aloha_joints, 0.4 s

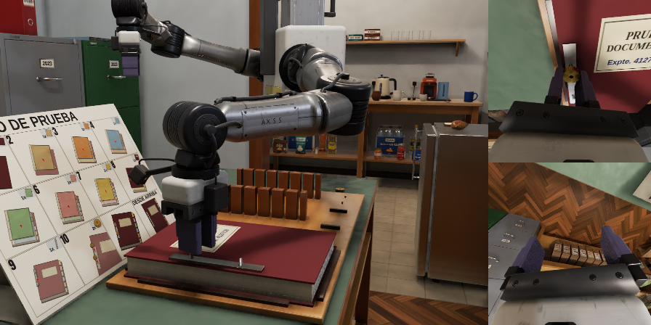R joints 103 -1 -81 74 -79 102 -104, 508 102 330, 0 0 -100, 0 100 0, 94. L joints 23 79 -19 61 79 -88 112, 383 762 83, 0 -1 -100, -69 -72 0, 22. Torso joints 331. Base. Camera 427 1434 340, -17 -97 -20, -99 17 0
[0.399, 1.370, -0.337, 1.065, 1.382, -1.541, 1.946, 0.24, 1.803, -0.011, -1.413, 1.283, -1.387, 1.781, -1.809, 1.00, 0.331, 0.000, 0.000, 0.000]

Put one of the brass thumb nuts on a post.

[0.390, 1.360, -0.339, 1.053, 1.379, -1.524, 1.940, 0.00, 1.803, -0.011, -1.413, 1.284, -1.387, 1.782, -1.809, 1.00, 0.331, 0.000, 0.000, 0.000]
